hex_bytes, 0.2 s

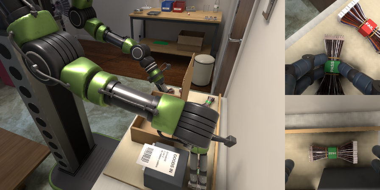R 163 472 293, 19 98 -6, -32 1 -95, 120, tips 0 -69 146, 12 68 147, -12 68 147. L 104 520 724, 41 90 17, 37 0 -93, 15, tips 0 16 144, 12 -16 146, -12 -16 146. Base. Camera 1333, -1 60 80, 100 2 0

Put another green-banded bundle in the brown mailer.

7F47F982F8008008000C08008008008008008008008008008208037BA800800800FFF800800800800800800800800800800800800
